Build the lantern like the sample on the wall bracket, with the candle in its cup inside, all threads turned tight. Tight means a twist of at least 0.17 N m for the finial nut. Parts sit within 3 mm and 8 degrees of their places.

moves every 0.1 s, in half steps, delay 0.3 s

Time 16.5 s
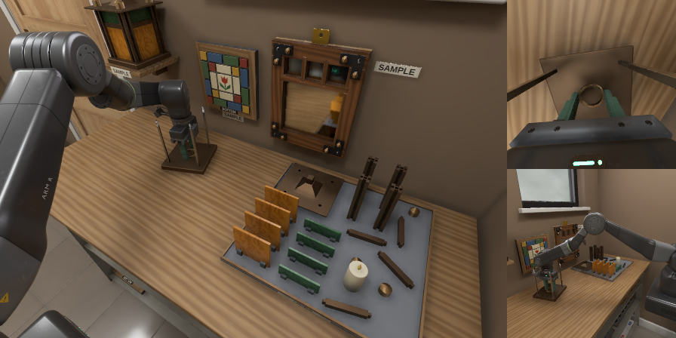C541 R440645436500600500525500597048e421537358

R501496496
R498496492
R498496492
hold
hold
hold
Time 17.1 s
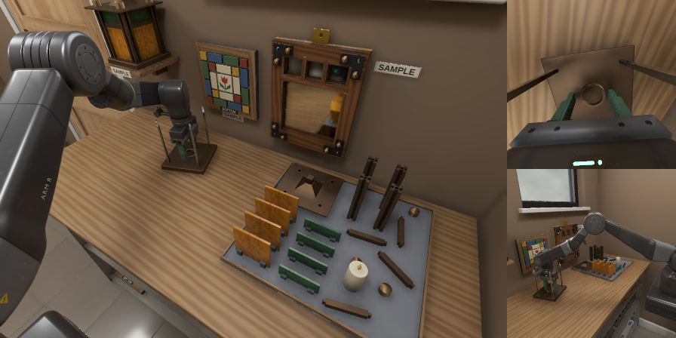C541 R440645435500600500526500597062e421537358

hold
R502482498
R502462498
R502428498
R501402496500500502490
R503380495500502502500
R506374491500506500500
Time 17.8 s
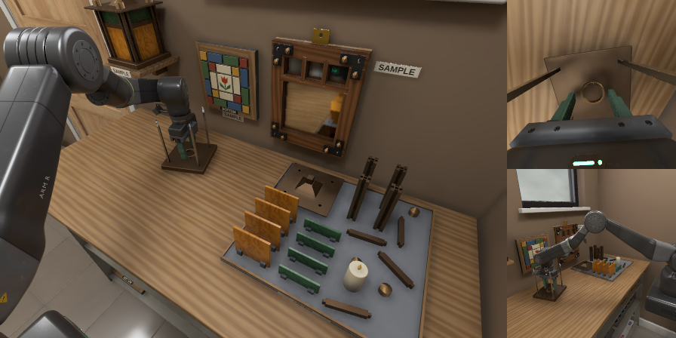C541 R440641435500600500526500597062e421535357

R520378478500512500500
R536388458498518500500
R558410437498522500500
R573434419500528500500
R583460409500532500500
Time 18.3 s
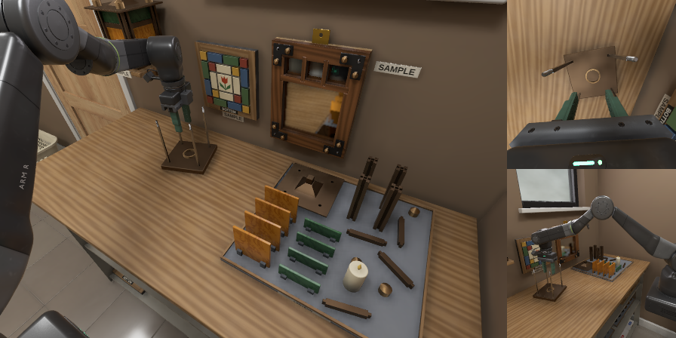C541 R442611433500600501530500595052e422519348

R585480407500532500500
R587498406498530500500
R588506404498528500500
R588512404500528498500
R586516405500526498500
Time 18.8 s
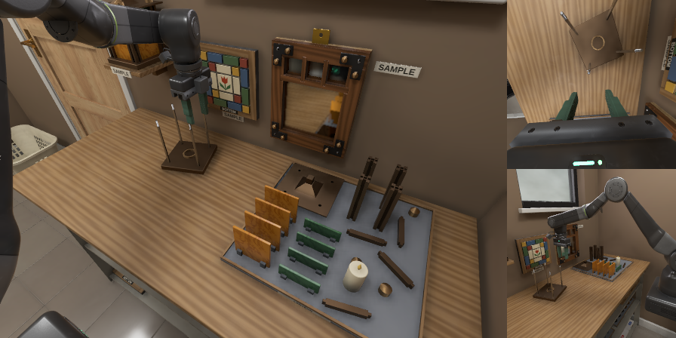C541 R459596415500600500551500586052e430501332

R584518405500526500500
R584518405500526500500
R587518406500526498500
R587518406498526498500
R585518407498526500500
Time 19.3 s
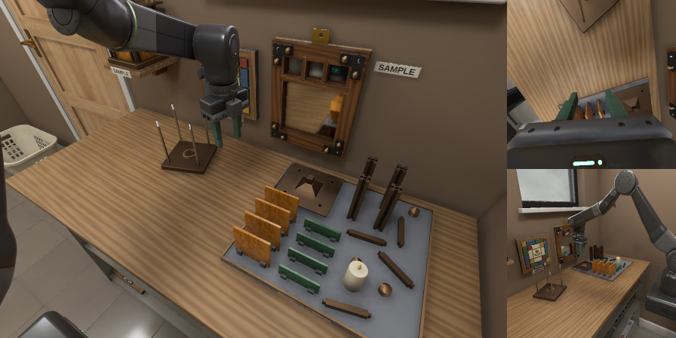C541 R485600388499600500573500568052e441494320

R585518407500526500500
R584518405500526500500
R584518405500524498500
R584518405498522498500
R585518407500520498500
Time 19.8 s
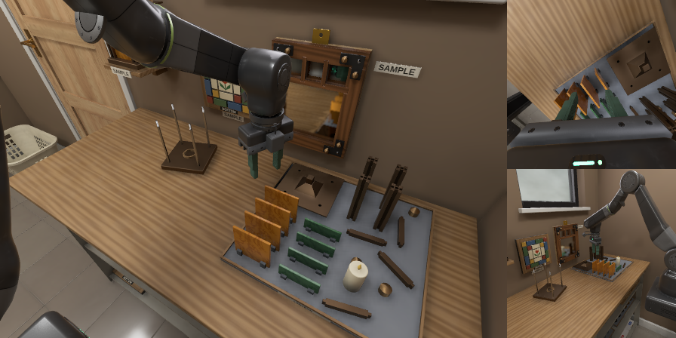C541 R508605363499600500587501548052e453492311

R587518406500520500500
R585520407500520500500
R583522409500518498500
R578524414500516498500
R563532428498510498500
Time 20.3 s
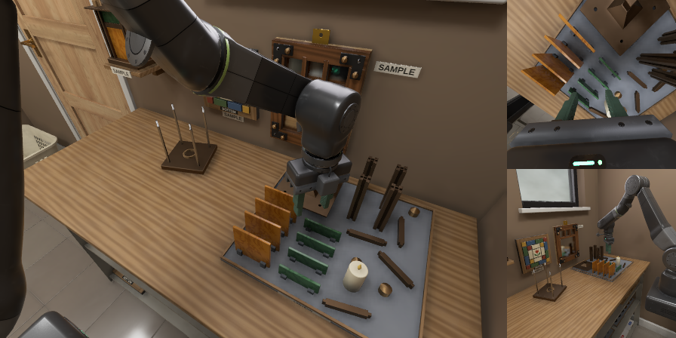C541 R532610338499600500596501529052e467495303

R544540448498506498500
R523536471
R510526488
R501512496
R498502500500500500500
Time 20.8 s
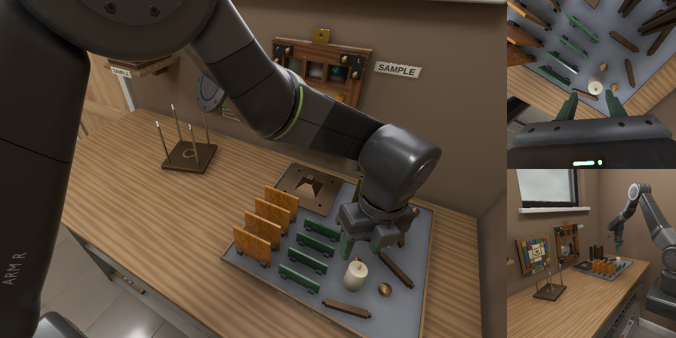C541 R550619317499600500598501517052e482501296

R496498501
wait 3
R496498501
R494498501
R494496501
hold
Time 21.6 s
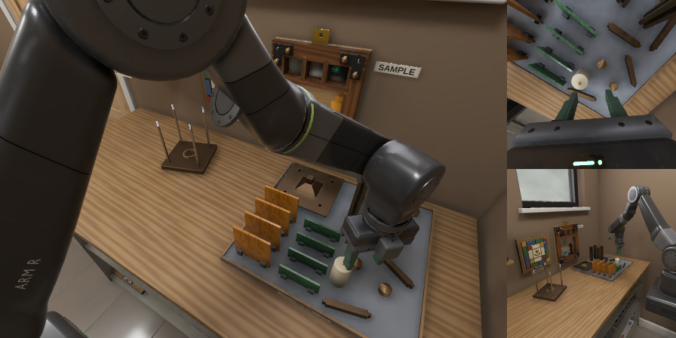C541 R552623316500600500599500517052e484504297

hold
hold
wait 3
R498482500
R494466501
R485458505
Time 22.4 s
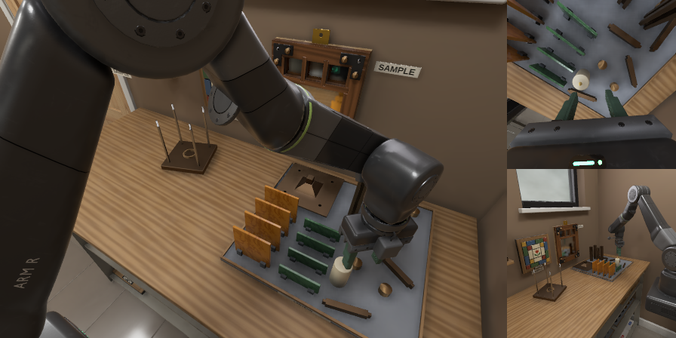C541 R551623316500600500599500517052e484503297

R475464509
R470494514502498500500
R470530514
R479540508500500500500
R490530502
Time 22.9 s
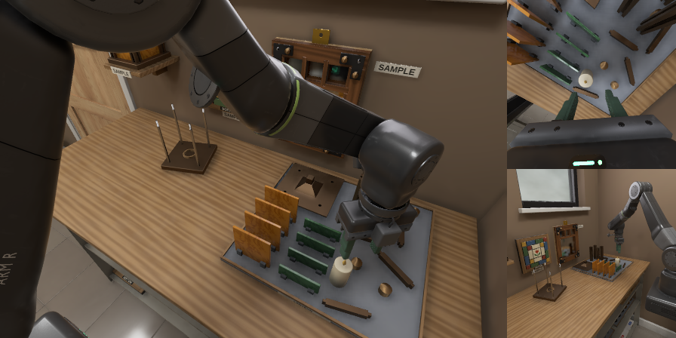C541 R548615318500600500598500517052e479499296

R496514499
hold
hold
hold
hold
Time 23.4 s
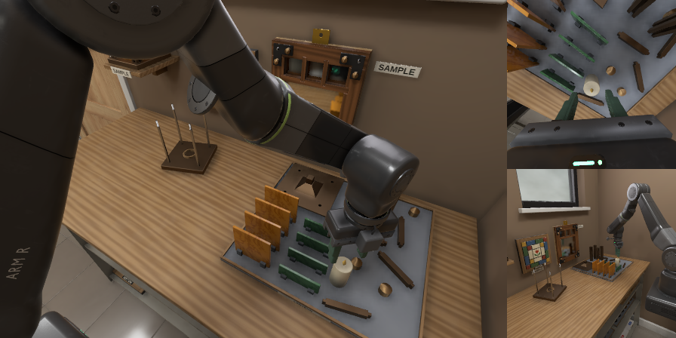C541 R545623320500600500598500518052e480501298

hold
R498510500
R498524500
R498538498
R498544498
R498538498
R496524501
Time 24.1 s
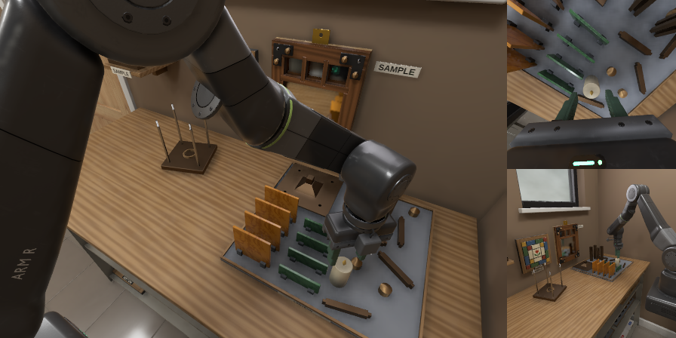C541 R545626320500600500598500518052e481502299

R496510499
R498504498
hold
hold
R498498500500500500460
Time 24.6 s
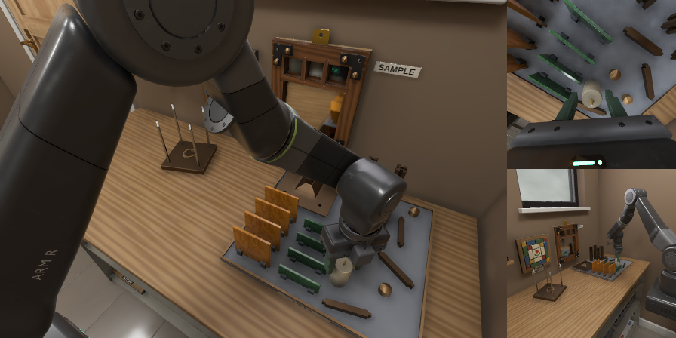C541 R545634320500600500598500518052e485507301

R498498500500500500460
R498498498500500500460
hold
R496498499500500498462
hold
R498498500500500500500
hold
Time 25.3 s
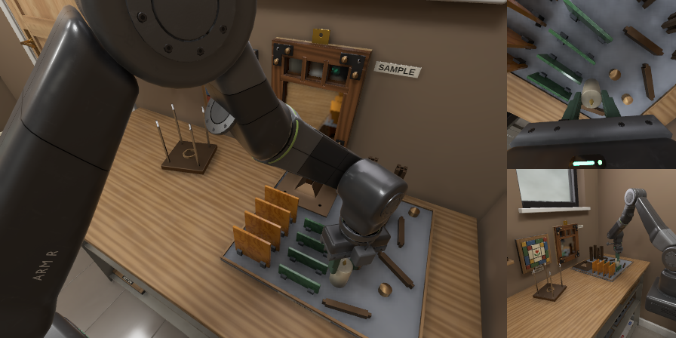C541 R545634319500600500598500518037e485507301

hold
hold
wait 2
R496480499
R496460499
R496432501
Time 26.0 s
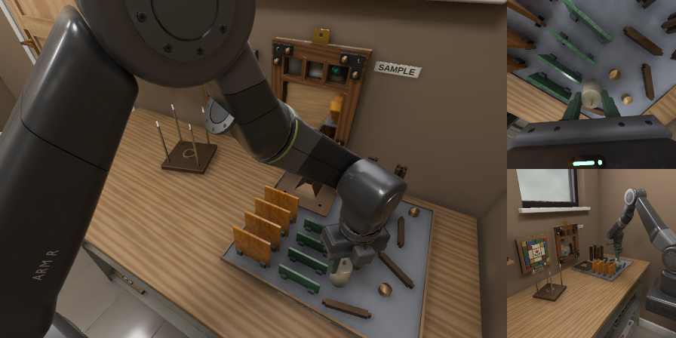C541 R545634320500600500598500518036e485507301

R493412506
R471410528500504500500
R448424554500506500500
R428444578500506500500
R418458588500508500500
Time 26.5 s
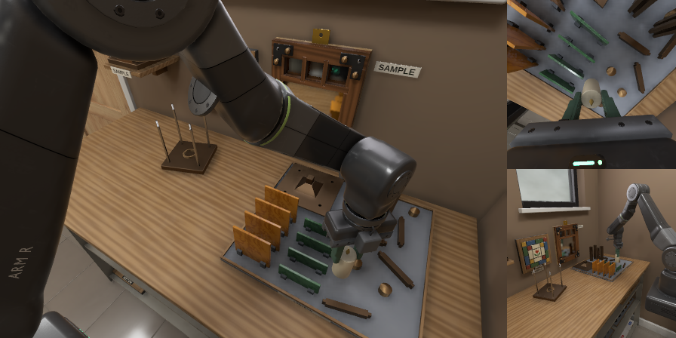C541 R545621320500600500598500518036e479500298

R413468594500510500500
R411472594500510502500
R411472594502510502500
R411472594502510500500
R411472594500512500500
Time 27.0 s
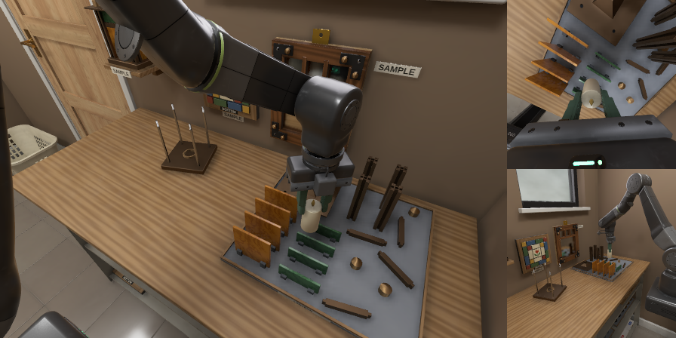C541 R527607340501600500599500511036e463492302

R412472596500512502500
R414472595500512502500
R413472594502512500500
R413472594502510500500
R413472594500510502500
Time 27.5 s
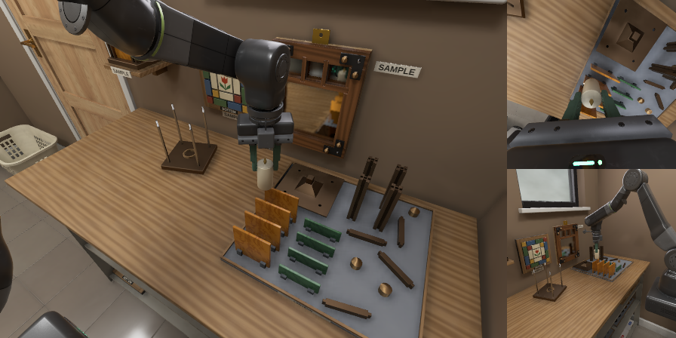C541 R503600366500600500600500500036e449490310

R413472594500512502500
R413474594502512500500
R413472594502510500500
R413472594500510502500
R413472594500510502500
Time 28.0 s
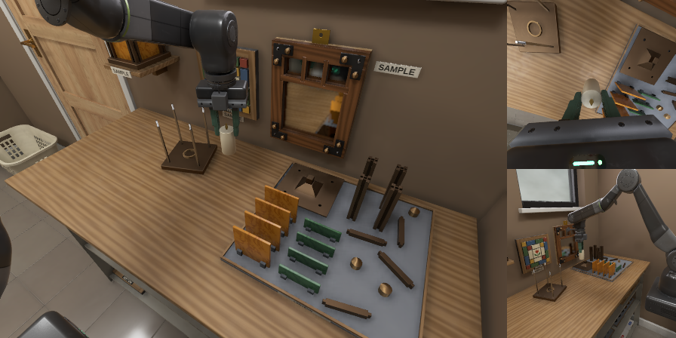C541 R480593392500600499599500489036e438493320

R413474594502508500500
R415476593502508500500
R418480588500508502500
R430494576500506502500
R445510558
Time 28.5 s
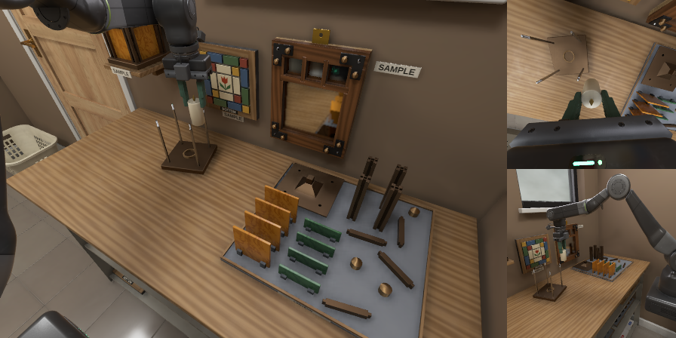C541 R456585417500600500598500480036e428501333

R468520533502502500500
R486522513
R498512500
hold
hold
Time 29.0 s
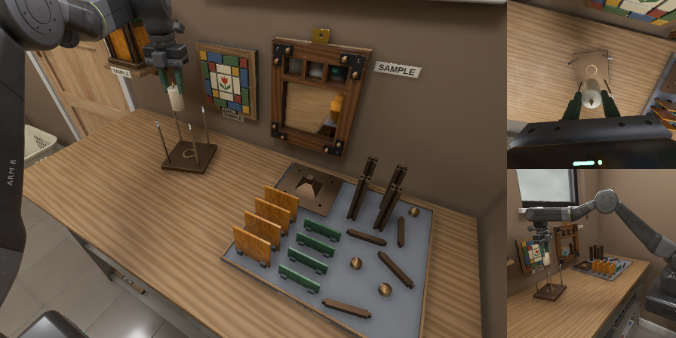C541 R439586436500600500597500476036e420515346

hold
hold
R503498495
R505498495
hold
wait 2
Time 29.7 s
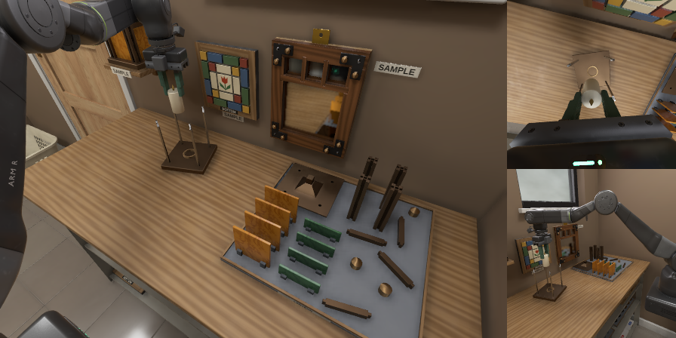C541 R439588436500600500597500476036e420516346

hold
R501498496
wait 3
R503512495
R505532495
R503558495
R501576496
R501586496
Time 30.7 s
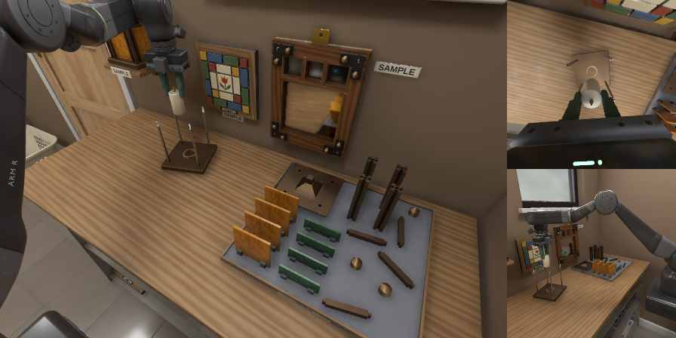C541 R440590436500600500597500476036e420515346

R502588498
R502586498
R500582498
R499570496
R501556496
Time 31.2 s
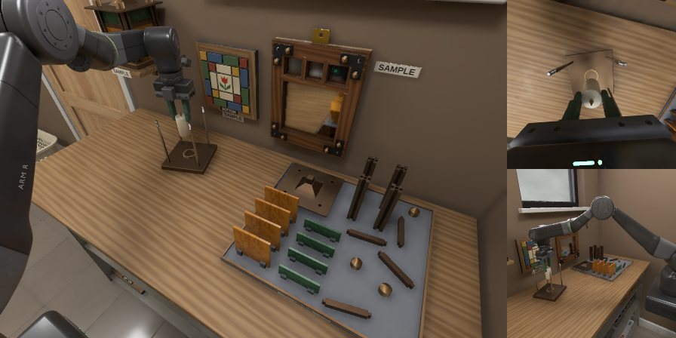C541 R440612436500600500597500476036e421521350

R502538498
R502528498
R500518498
R500512498
R500510498
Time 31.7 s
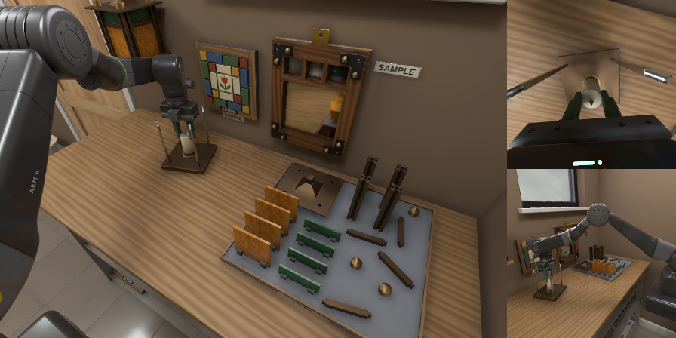C541 R440628436500600500597500476036e421528354

R501508496
R501504496
hold
hold
R502500498498500500512
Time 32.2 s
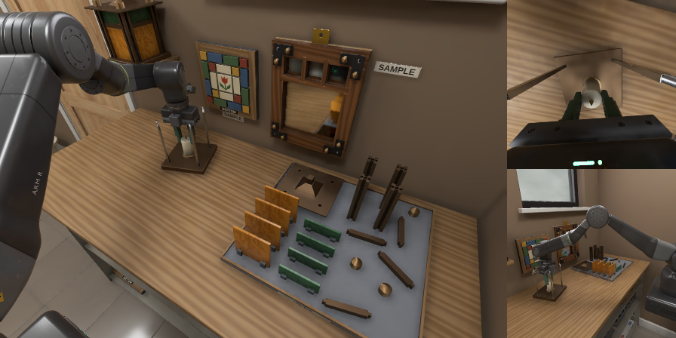C541 R440631436500600500597500476036e421530355

hold
hold
hold
hold
hold
hold
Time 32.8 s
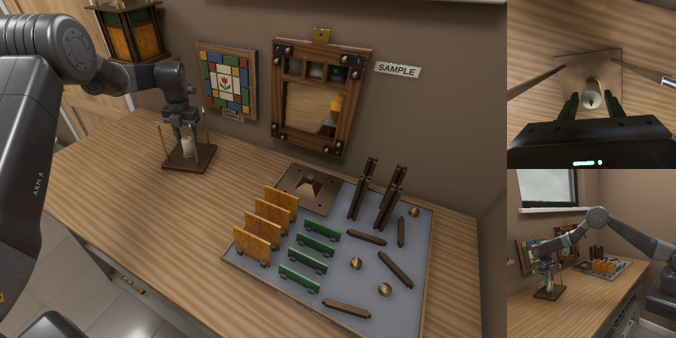C541 R440632436500600499597500476048e421531355

hold
R500480498
R500462498500500500490
R503436495
R512420489
R541420473502502500500
R571438457500506500500
R595458444500506500500
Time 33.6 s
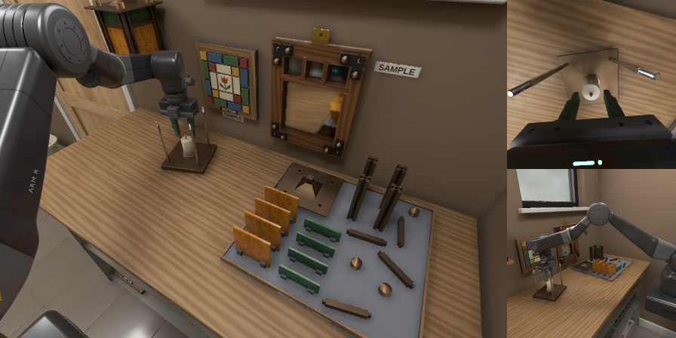C541 R440622435500600499597500476038e421527353

R607474437500506500500
R613482432500508500500
R613486432500508500500
R611486434500508500500
R611484434500508500500
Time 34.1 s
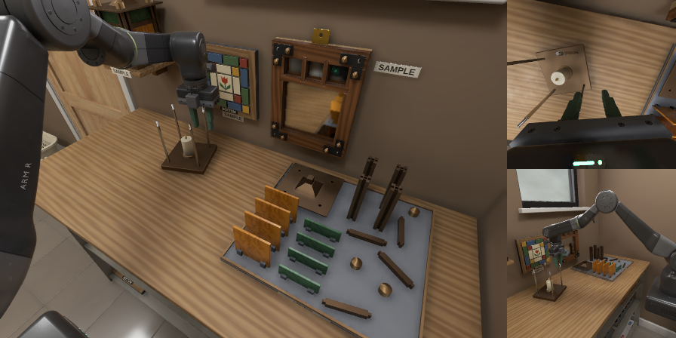C541 R460610425500600500596500472038e431514344

R613484434500508500500
R613486432500508498500
R613486434500510498500
R611484434500510500500
R611486434500508500500
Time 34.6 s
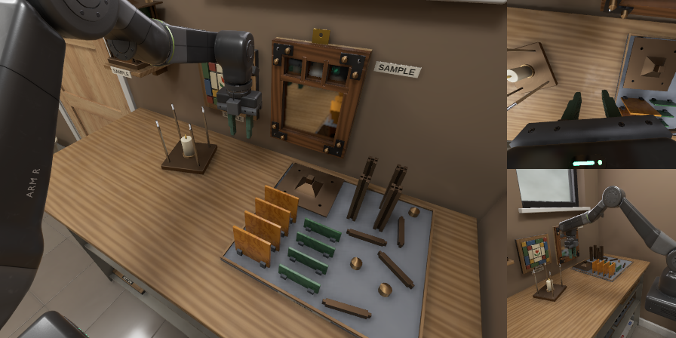C541 R493606405499600500593501464038e446509335

R611486434500508498500
R611486434500508498500
R611484434500508500500
R611486434500508500500
R609486435498508498500
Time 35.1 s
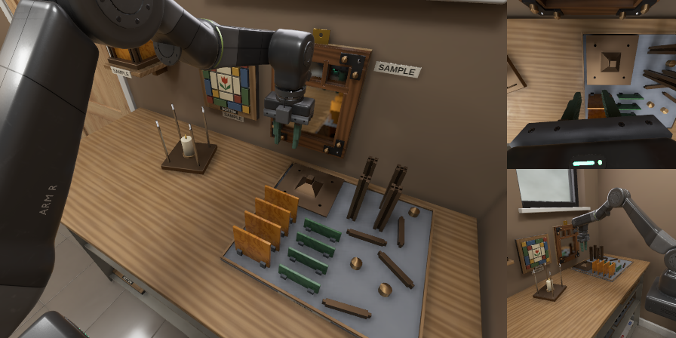C541 R520603390500600500590501457038e461508327

R607488435500506498500
R604494438500506498500
R589508447
R567520460500502500500
R538524476
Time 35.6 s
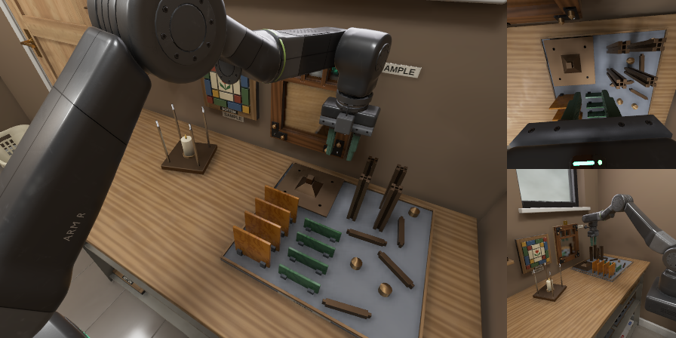C541 R553599371500600500587500450038e477515321

R514522489
R500512498
hold
hold
hold
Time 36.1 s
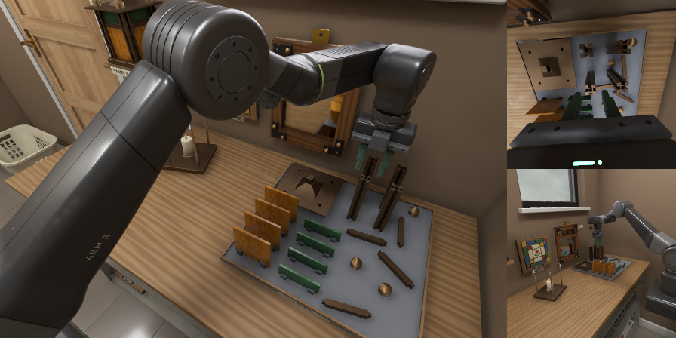C541 R566605363500600500586500449038e488524318

hold
hold
R494498501
R493498504
hold
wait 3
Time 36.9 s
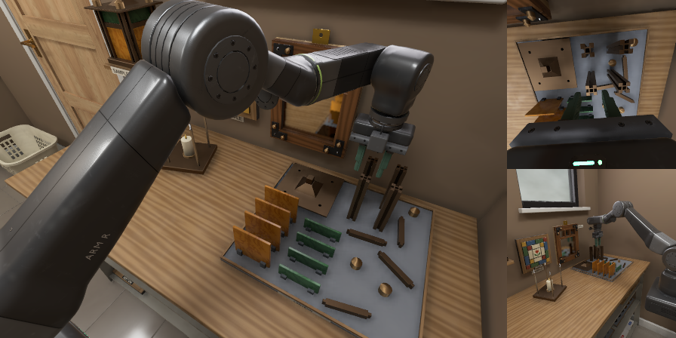C541 R566605364500600500586500449038e487523319

R498498498
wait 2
R498510498
R498524498
R498544498500498500500
R498556498
R498558500
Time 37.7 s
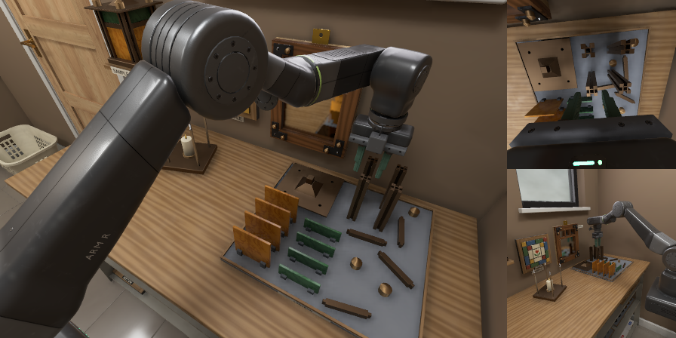C541 R566607364500600500586500449038e488524319

R498552498
R496538499
R498524498
R498512500
R498504500
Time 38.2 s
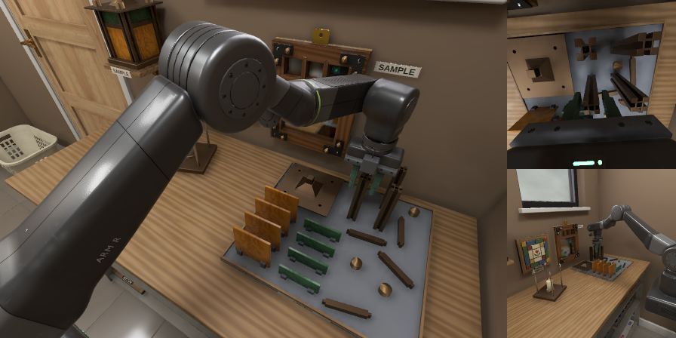C541 R566620364499600500586500450038e490529321

hold
R496498499500500498462
hold
R498498498500500500500
hold
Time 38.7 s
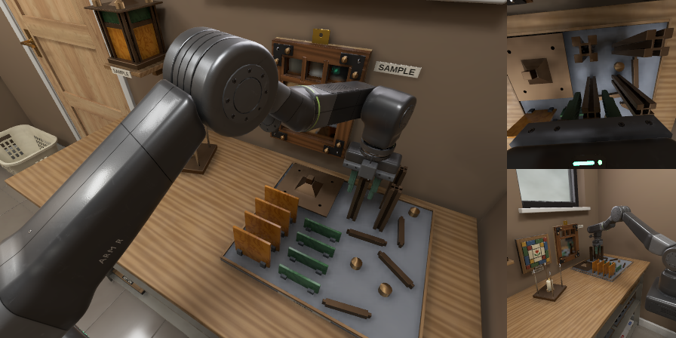C541 R566624364500600500586500450038e491531321

hold
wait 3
R498484498
R498464498
R496432499
R489410494
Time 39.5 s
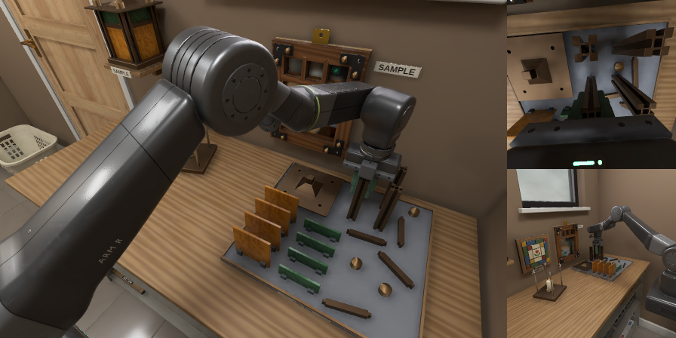C541 R566624364500600500586500450024e490530321

R472412481
R457436468
R454476467
R462508473
R476524484
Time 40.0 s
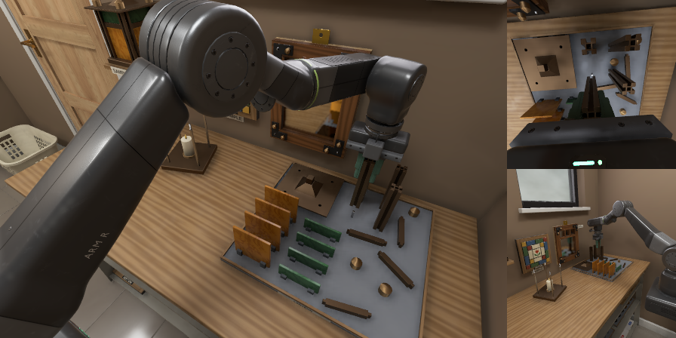C541 R563607362500600500586500450024e486521318

R488522492
R495512497
hold
hold
hold
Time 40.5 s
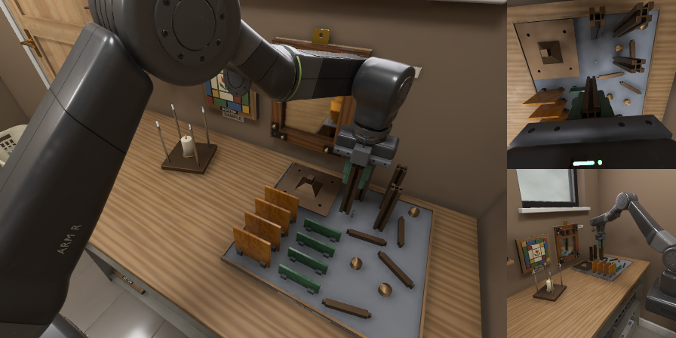C541 R556608356500600500586500450024e481512314

B500503500
B500513500
B501527500
B502541500
B502552500
B502559500
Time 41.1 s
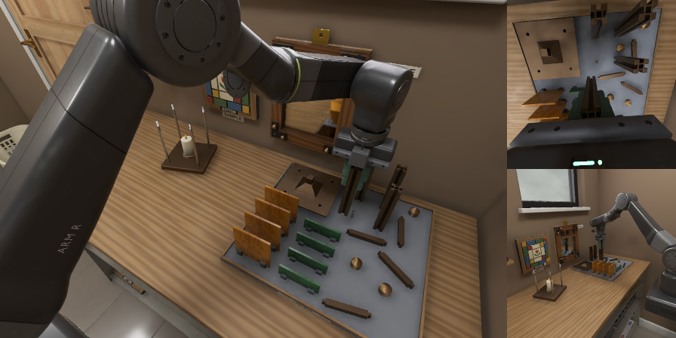C541 R555609357500600500586500450024e480513315

B502561501
B502560501
B502556500
B502548500
B502537500
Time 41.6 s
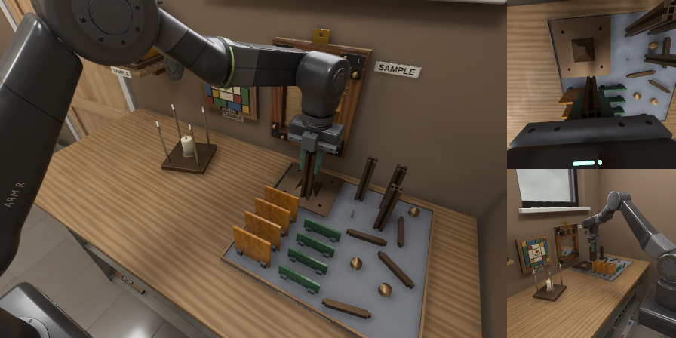C541 R533609370500600500586500450024e456512330

B501524500
hold
hold
hold
hold
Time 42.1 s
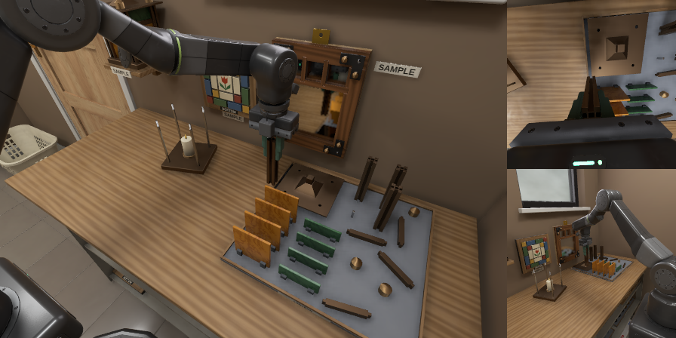C541 R510609385500600500586500450024e437513342

hold
hold
hold
hold
hold
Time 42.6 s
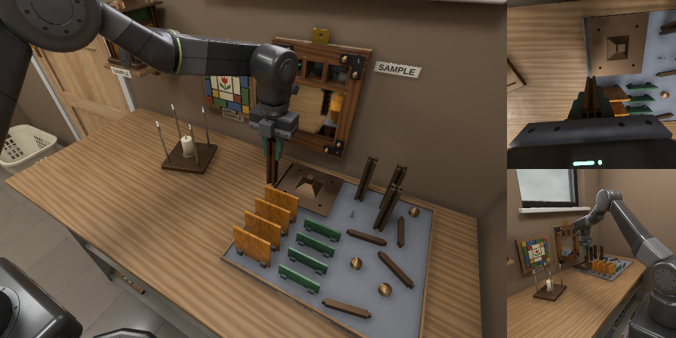C541 R511609385500600500586500450024e437513342

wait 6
R500480498
R498458500
R488430509500498500500
R472414524500496500500
R450416553500492500500
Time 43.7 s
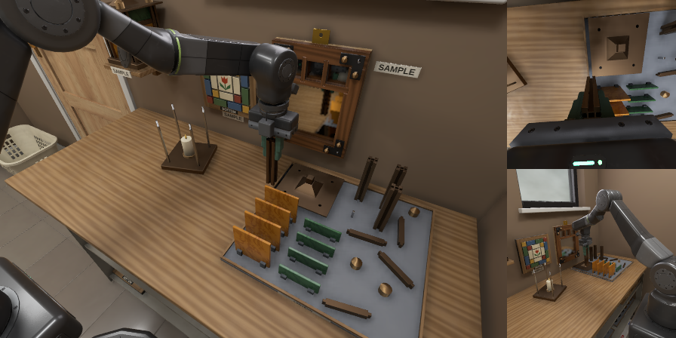C541 R511608385500600500586500450024e437512342

R428432578500486500500
R415448593500484500500
R412456596500484500500
R410460596500484500500
R410462596502484500500
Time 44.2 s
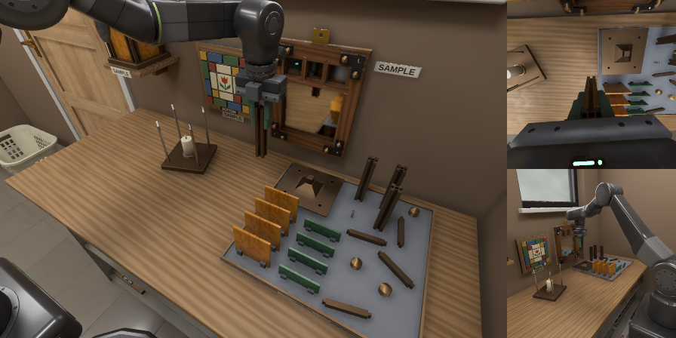C541 R504590393500600500589500454024e428506344

R412460596502484500500
R412460596500486500500
R414462597500486500500
R415470593500488502500
R426488579502490502500
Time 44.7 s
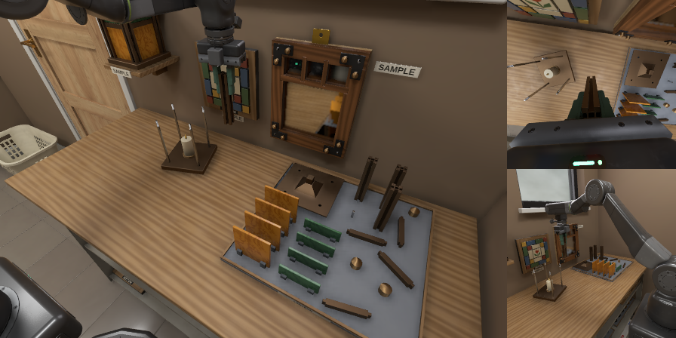C541 R478578421500600500595500469024e415506354

R443508561502494500500
R467520536
R486524513
R498516498
hold
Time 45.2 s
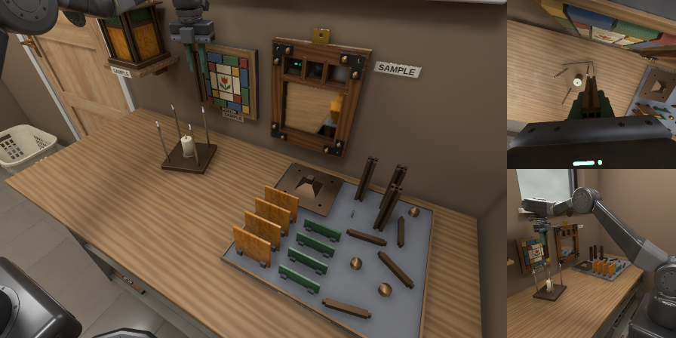C541 R458574444500600500598500478024e407515366

hold
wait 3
R502498498
hold
R501498496
hold
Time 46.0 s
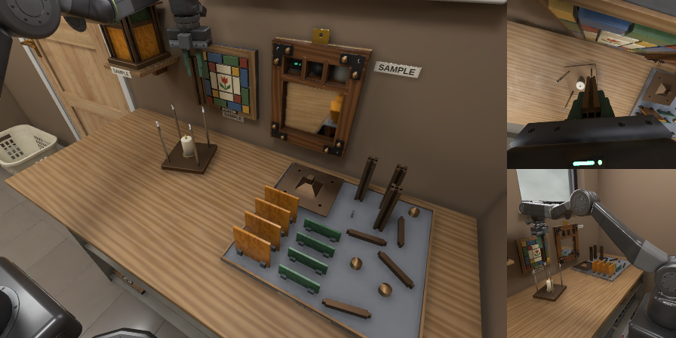C541 R456577446500600500598500478024e406516368

hold
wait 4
R500500498
R498504498
R498508498
R498508498
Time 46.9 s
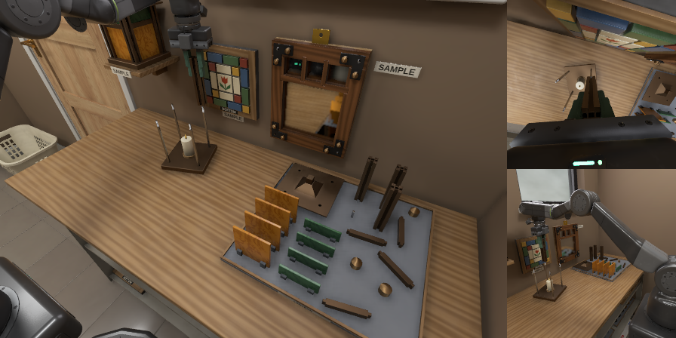C541 R457577446500600500598500478024e406516367

R499510496
R499510496
R500508498
R500508498
R500508498
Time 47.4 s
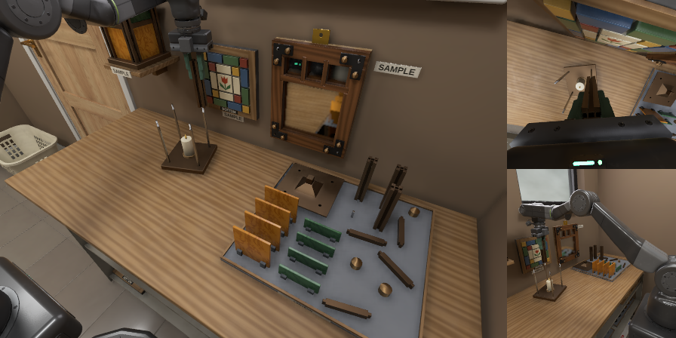C541 R456580446500600500598500478024e406516368

R499508496
R499508496
R500508498
R500508498
R500508498
